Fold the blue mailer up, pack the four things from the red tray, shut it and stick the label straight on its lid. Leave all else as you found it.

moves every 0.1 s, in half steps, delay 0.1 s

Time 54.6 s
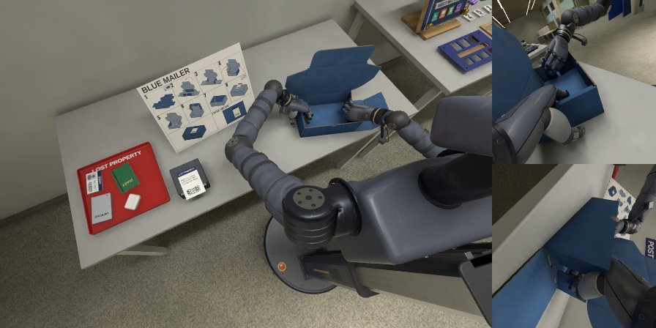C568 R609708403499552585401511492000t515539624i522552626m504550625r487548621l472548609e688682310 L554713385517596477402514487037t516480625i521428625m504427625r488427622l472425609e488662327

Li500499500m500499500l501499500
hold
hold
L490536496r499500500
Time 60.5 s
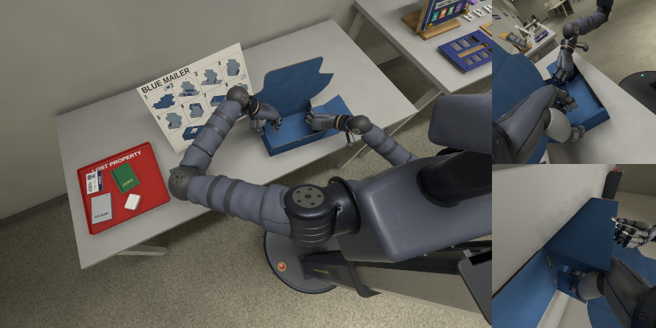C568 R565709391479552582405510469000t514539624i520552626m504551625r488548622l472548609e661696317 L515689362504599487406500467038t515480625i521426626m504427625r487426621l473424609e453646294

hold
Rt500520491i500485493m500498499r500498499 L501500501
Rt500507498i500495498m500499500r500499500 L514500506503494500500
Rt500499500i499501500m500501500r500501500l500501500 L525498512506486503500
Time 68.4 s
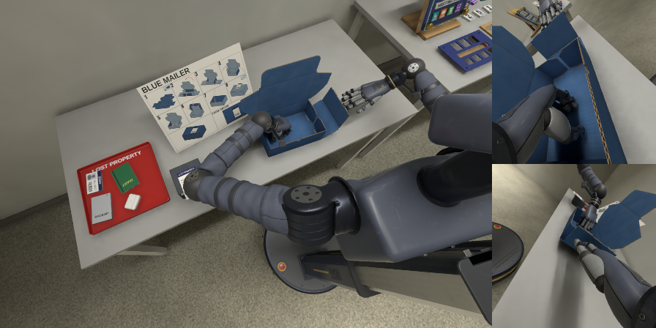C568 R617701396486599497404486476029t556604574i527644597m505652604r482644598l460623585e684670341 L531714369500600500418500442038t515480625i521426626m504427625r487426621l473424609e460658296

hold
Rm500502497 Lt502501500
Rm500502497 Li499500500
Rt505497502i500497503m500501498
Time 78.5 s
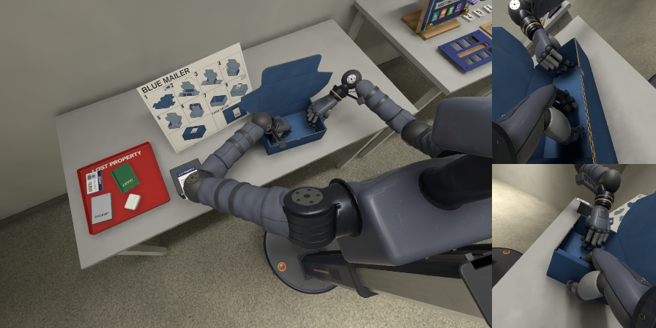C568 R572712382497596472406487468004t517540623i521558623m505559623r488558621l472561608e650679353 L531714368500600501418500442038t514480624i521427625m504427625r487426621l473424609e460658296

hold
Rt502526487i500492497m500498499
Rt501521491i500495499m499500500r500499500l501501501 Lt503499500
Rt501518493i500496499m499501500
Rt500516494i499498499
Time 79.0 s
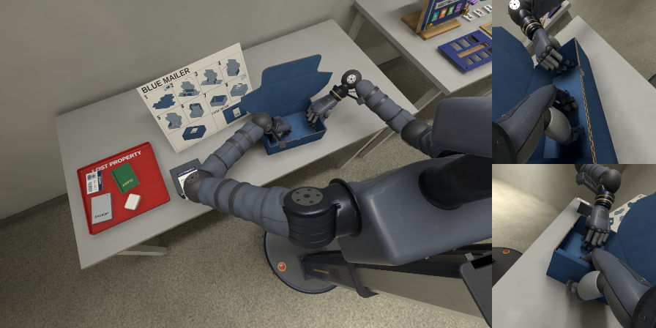C568 R572712382497596472406487467004t517539623i521559624m504559623r488559621l472562609e650679353 L531714368500600501418500442038t514480624i521427625m504427625r487426621l473424609e460658296

Rt500514495m500501500l501499500
Rt500513495i500499499r500500501
Rt500512496i500499500m500501501
Rr500501500
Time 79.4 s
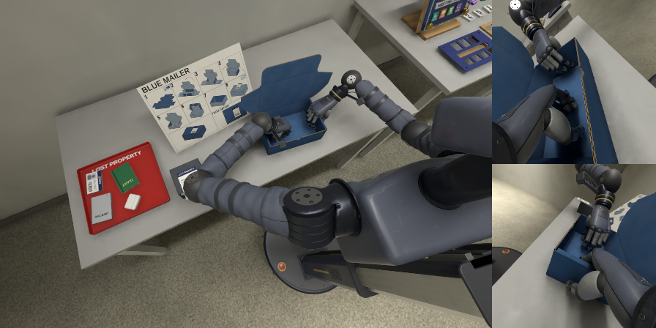C568 R572713382497596473406487468006t517538623i521559623m504560624r488559622l472561609e650679353 L531715368500600501418500442038t515480624i521427625m504427625r487426621l473424609e460658296

Rt499512496i500500501r500502500l501501500
Rt500508498r500501500 Lt503499501
Rt500502500i500500499r500499500l501500500
Rt500499500i500501500m500501500r500500501l500501500
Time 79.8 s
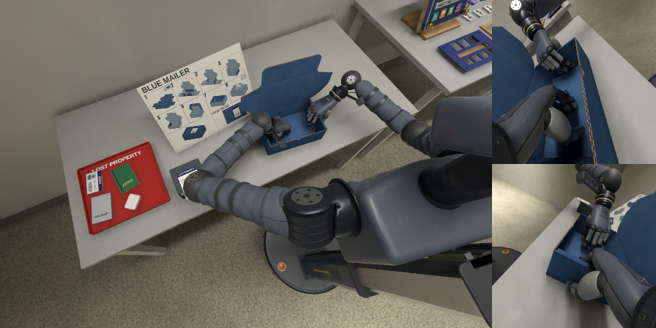C568 R572713382496596473406487468009t517536624i521559624m504561624r488560622l471562609e650679352 L531714368500600501418500442037t515479625i521427625m504427625r487426621l473424609e460658296

Rt500499499i500503500m500503500r500502500l500502500
Rt500499499i500504500m500504500r500504500l501504500
Rt500495499i500506500m500506500r500507500l501507500 Lt502500500
Rt499487500i500511501m500509501r500509500l501511500
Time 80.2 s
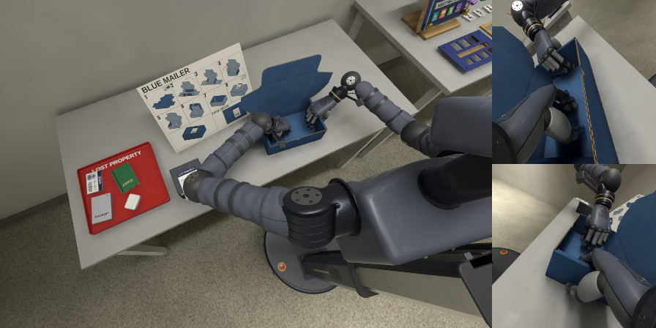C568 R571713382495596472406486469017t517532624i521563624m504565624r488564622l471566609e650679352 L530714368500600501418500442037t516479625i521427625m504427625r487426621l473424609e460658296

Rt498486500r500510500l502510500
Rt499492500i500505501 Lt502501500
Rt499498500i500502501m500502500
hold
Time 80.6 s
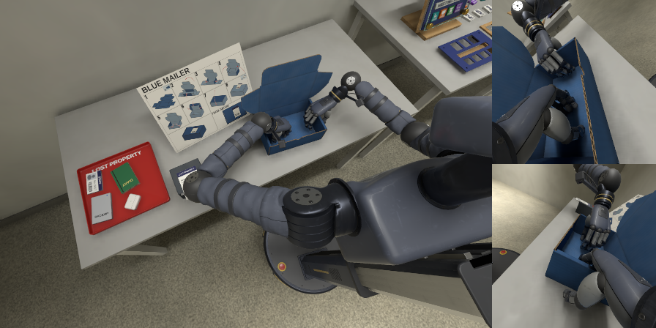C568 R571713382495596472406486469037t515520624i521573625m504573625r488574622l471575609e650680352 L531714368500600501418500442038t515479624i521427625m504427625r487426621l473424609e460658296

hold
Lt501501500
hold
R511540500
hold
R510542499
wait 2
R513542499 Lt501501500
R513534499
R513510499
R510484499483504491500
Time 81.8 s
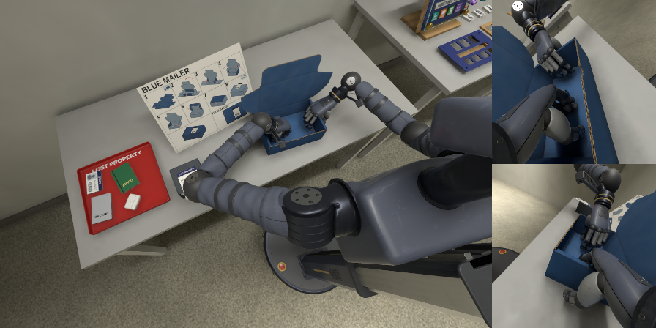C568 R571713382495596472406486469037t515520624i521573625m504573625r488574622l471575609e651679352 L531715368500600501418500442038t515480624i521427625m504427625r487426621l473424609e460658296

R506464500492502491500
R499442501504500493500
R492424500516498493500 Lt499499500
R490418501521498493500
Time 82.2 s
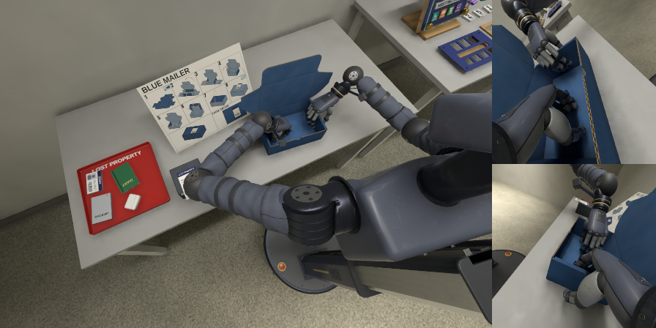C568 R572704382500596473405492469037t515520624i521573625m504573625r488574622l473575609e651676355 L531715369500600500418500442039t517481624i521428625m504427625r487426621l473424609e460658296

R493428501520498495500 Li500499501
R496446501516498496500 Lt498499501i500499501
R499472501509498497500
R499492501 Li500498500
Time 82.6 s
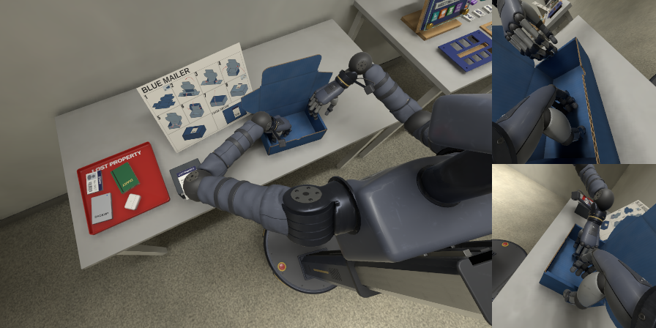C568 R571690382504599487406500467037t515520624i521573625m504573625r488574622l473576609e651671359 L531714369500600500418500442039t516481625i521428626m504427625r487426621l473424609e459658296

Lt498499500i500498500
hold
Lt497499500i500501500
Lt497500499i500499499m500499500r500499500l500499500
R521484499500510500500 L500486500497502511500t497509499i500490499m500490500r500490500l500490500
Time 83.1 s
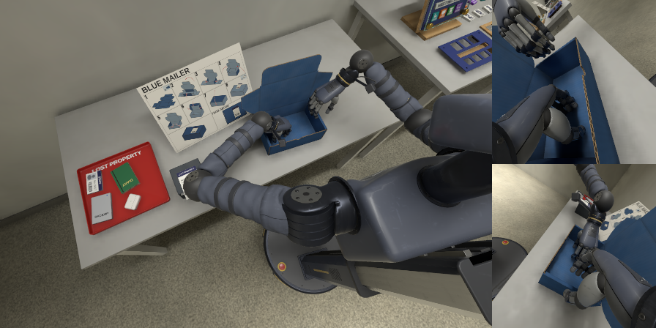C568 R571690382505599487406500467037t515520624i521573625m504573625r488574622l473576609e651671360 L531714368500600500418500442039t516480625i521426625m504427625r487426621l473424609e460658296

R554460498501524499500 L501452504494502528500t497520499i500481500m500482501r500482500l500484499e505472545
R584446495504536499500 L504412507490502545500t500525500i500476500m500480501r500478500l500482497
R602446488504542499500 L506384506489502558500t502517500i500485500m500484500r500484500
R614462480504544499500 L485382495492496558500l500493497
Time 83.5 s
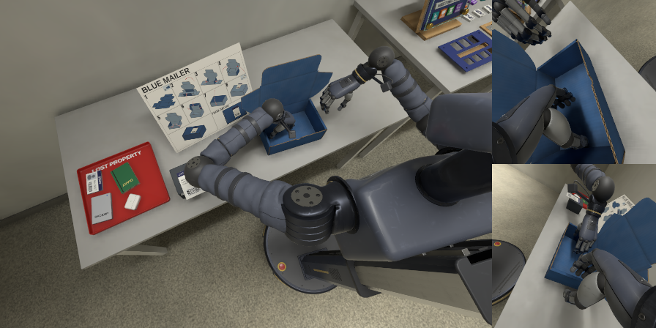C568 R586680381502599489401501490037t515520624i521573625m504573625r488574622l473576609e667670355 L530699369471595494422473444087t514505625i521401625m504405626r487403622l473404606e463650310

R617480474504544499500 L455396482497486549500t501501500
R617492469504542499500 L422426464505474531500
R615498467504542496500e621466398 L396450450514466514500
R607500470503540497500e611448394 L391470447517466503500
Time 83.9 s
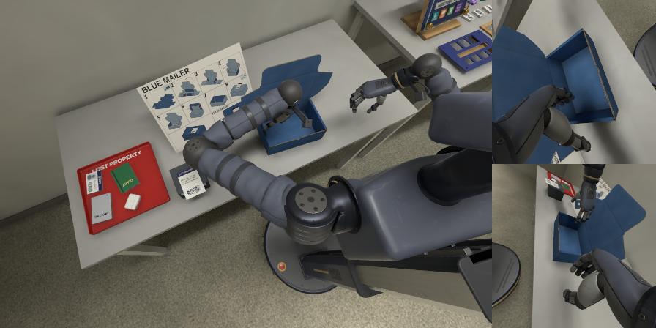C568 R611677375500600492403502522037t515520624i521573625m504573625r488574622l473576609e693664337 L515681363450586490441458431090t515506624i521401625m504401625r487401622l473402606e458639309

R593500472503534497500e587454397 L401480451516468496500
R588502477503530497500e548494399 L409484457514468492500
R591504477503532497500e518530391 L408488458515468483500
R594504477501534499500e503542390 L403490454515466478500
